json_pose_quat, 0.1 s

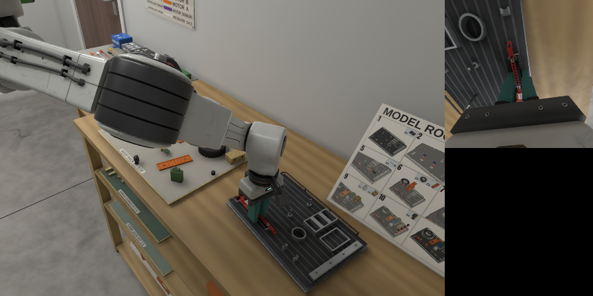R 704 -338 41, 0 0 -100, -99 15 0, 16. Base. Camera 270 -661 649, 55 58 -60, 74 -67 3
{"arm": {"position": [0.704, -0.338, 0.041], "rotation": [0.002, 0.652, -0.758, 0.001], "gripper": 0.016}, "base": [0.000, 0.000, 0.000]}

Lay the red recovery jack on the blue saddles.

{"arm": {"gripper": 0.026}}
